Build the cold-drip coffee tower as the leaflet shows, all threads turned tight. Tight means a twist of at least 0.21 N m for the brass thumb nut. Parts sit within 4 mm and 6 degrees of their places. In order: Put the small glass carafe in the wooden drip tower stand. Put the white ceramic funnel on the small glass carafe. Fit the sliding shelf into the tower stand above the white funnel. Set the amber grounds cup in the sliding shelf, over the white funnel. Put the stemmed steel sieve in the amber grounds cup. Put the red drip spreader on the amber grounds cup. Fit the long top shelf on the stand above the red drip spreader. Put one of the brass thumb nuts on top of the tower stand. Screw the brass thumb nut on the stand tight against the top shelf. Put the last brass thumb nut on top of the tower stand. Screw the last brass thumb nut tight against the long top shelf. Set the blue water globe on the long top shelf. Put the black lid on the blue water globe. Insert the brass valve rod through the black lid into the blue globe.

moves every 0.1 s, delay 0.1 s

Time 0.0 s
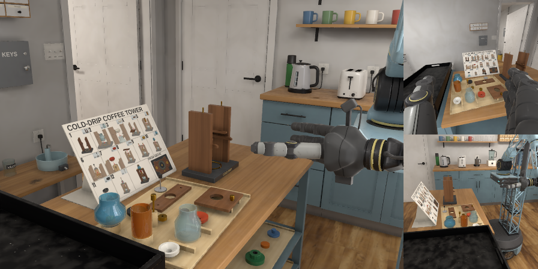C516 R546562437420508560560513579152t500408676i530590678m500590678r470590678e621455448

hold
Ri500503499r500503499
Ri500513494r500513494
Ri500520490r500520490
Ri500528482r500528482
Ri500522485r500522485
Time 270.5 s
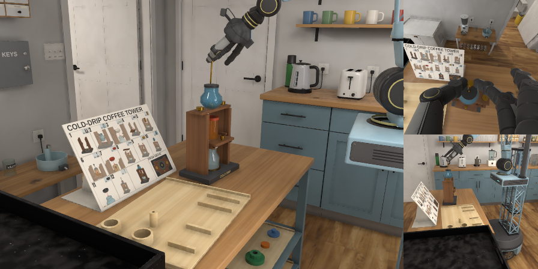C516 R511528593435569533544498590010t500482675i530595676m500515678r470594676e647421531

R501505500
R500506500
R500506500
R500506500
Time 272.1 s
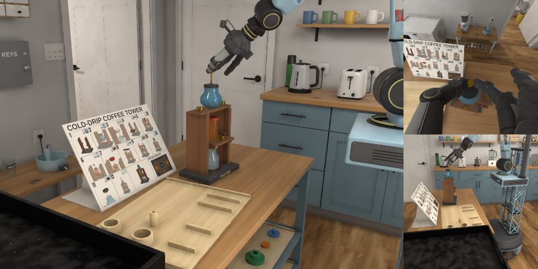C516 R511538593435569533544498590010t500482675i530595676m500515678r470594676e641421533

R500506499
R500505500
R500504500
R500504500
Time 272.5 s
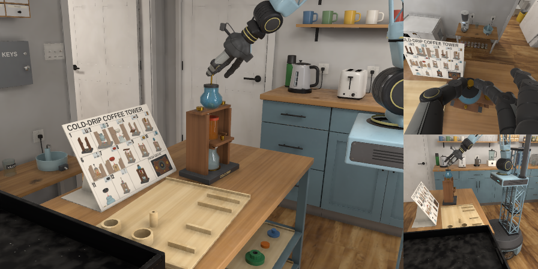C516 R511540593436569532544498590010t500482675i530595676m500515678r470594676e640422533

R500503500e495500495
R500502500e495500494
R500502500e495500493
R500502500e495500493
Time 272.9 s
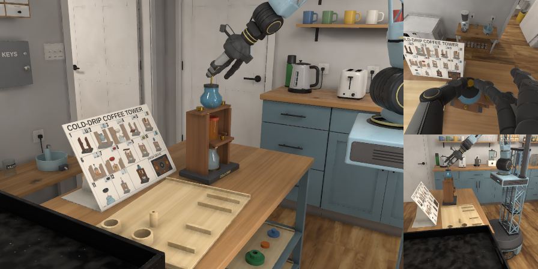C516 R511541593436569532544498590010t500482675i530595676m500515678r470594676e638422532

Re495500492
hold
R501502500e493500490
R501504500e491501488
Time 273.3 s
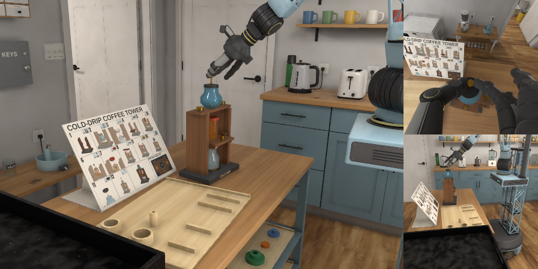C516 R511542593435569533544498590010t500482675i530595676m500515678r470594676e637422530

R500504500e489501486
R500504500e489502486
R500504500
R500505501
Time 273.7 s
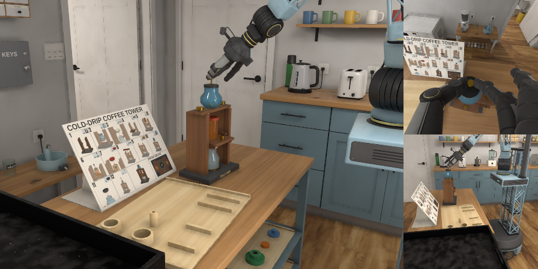C516 R511543593435569533544498590010t500482675i530595676m500515678r470594676e633422524

R500505501
R500506500
R500506500e493502496
R499505500e494501498
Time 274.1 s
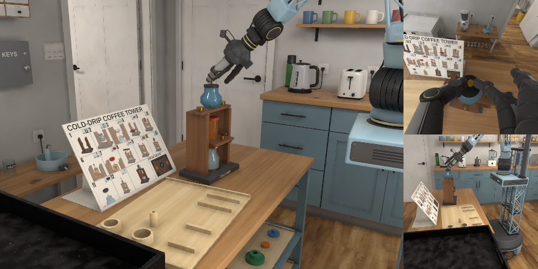C516 R511546593435569533544498590010t500482675i530595676m500515678r470594676e629423520

R500505501e494501498
R501506500e493502496
R500506499e493502496
R500500500e500500501
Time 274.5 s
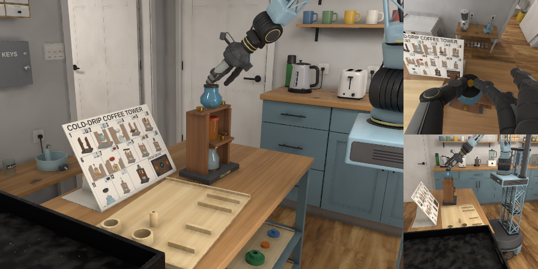C516 R511548593435569533544498590010t500482675i530595676m500515678r470594676e626424519

hold
hold
hold
hold
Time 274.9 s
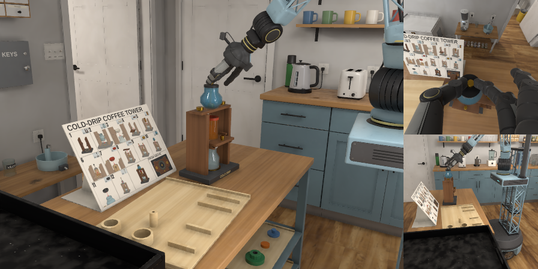C516 R511548593435569533544498590010t500482675i530595676m500515678r470594676e627424520

hold
R500499499t500508497m500485494
Rt500503499m500494498
R500499500t500499500m500501500
R500498500
R500493500t500499500m500501500
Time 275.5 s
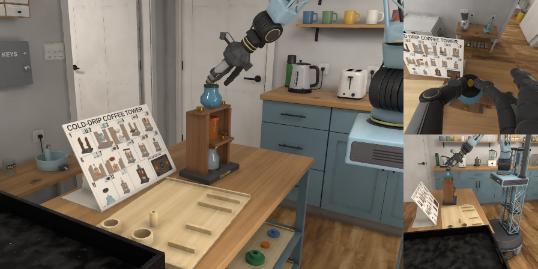C516 R511547593435569533544498590013t500481676i530595676m500516678r470594676e627424520

R501487500
R501485501t500497500i500502499m500502500r500502499e525495523
R500489501t500493500i500510495m500507500r500510495e519497520
R500492500t500489500i500517491m500511500r500516492e514498514
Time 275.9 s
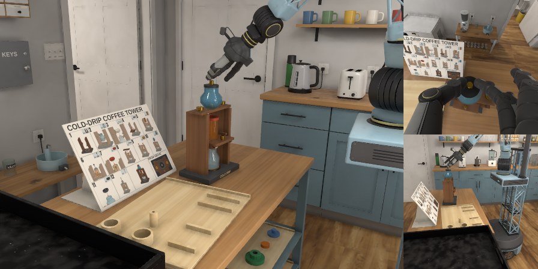C516 R511543593435569533544498590016t500479676i530595676m500518678r470595676e633422526

R500492499t500488500i500517490m500512500r500521488e511498509
R501492499t500488500i500516489m500512500r500516490e510499507
R500493500t500488500i500514489m500512500r500513490e508499505
R500494501t500487500i500511492m500512500r500509493e507500504
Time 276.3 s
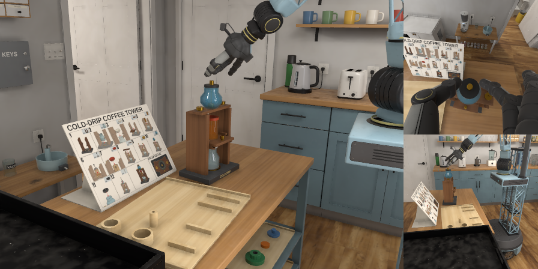C516 R511539593435569533544498590042t500466676i530615664m500531678r470616664e638422530

R500494500t500489500m500510500r500507495e506500503
R500493500t500493500i500503497e507499502
R500492499i500501499r500501499
R500493500
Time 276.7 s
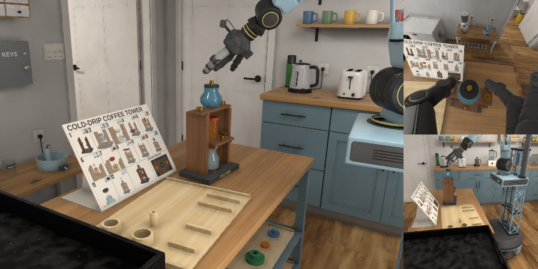C516 R511537593435569533544498590064t500455676i530624658m500542678r470624658e641421532

R500494499r500502498
R500494500r500503497
R500486500
R500471500
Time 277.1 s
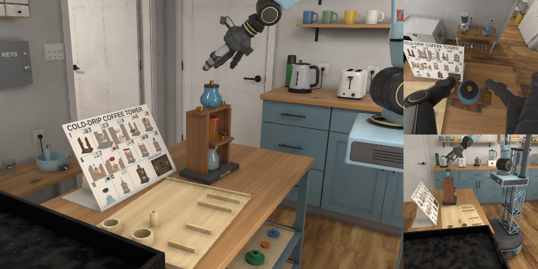C516 R511534593436569533544498590065t500455676i530625657m500543678r470622659e643421532

R501460500
R501459499r500504496
R500464500
R499472500
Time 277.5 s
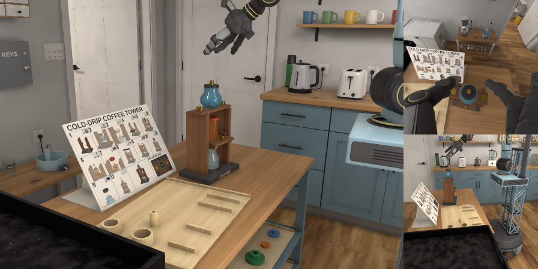C516 R511518593435569533544498590065t500455676i530625657m500543678r470622659e652421532

R500482500
R499491500
hold
hold
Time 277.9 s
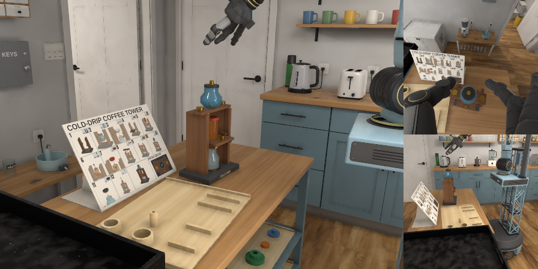C516 R511511593435569533544498590065t500455676i530625657m500543678r470622659e656421532

hold
hold
hold
hold
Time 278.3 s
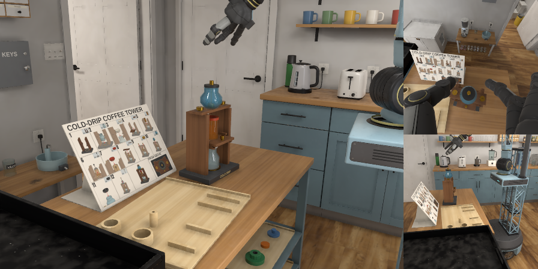C516 R511511593435569533544498590065t500455676i530625657m500543678r470622659e656421532

hold
hold
hold
hold
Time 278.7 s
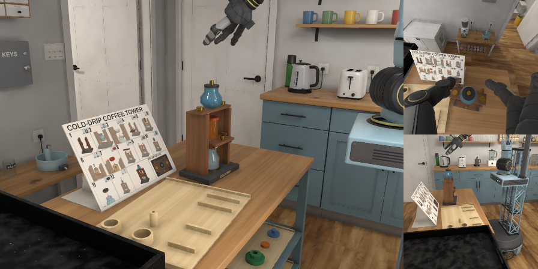C516 R511511593435569533544498590065t500455676i530625657m500543678r470622659e656421532

done
